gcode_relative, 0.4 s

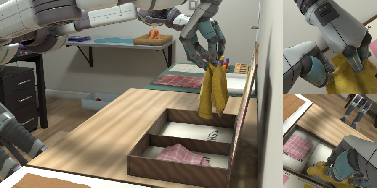R 888 -202 255, 43 -3 -90, -90 5 -43, 0, tips 23 45 153, 30 66 155, 7 65 154. L 891 -106 256, 45 -3 -89, -89 5 -45, 0, tips 18 -47 153, 31 -63 155, 6 -66 155. Base. Camera 998 -1203 438, -29 92 -27, 95 30 0

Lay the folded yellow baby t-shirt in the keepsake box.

T1 G91 G1 X15.8 Y-7.2 Z-16.9 A-0.1 B-1.6 C3.6 S0.0
T2 G91 G1 X11.5 Y-7.9 Z-17.1 A0.2 B-1.6 C3.1 S0.0
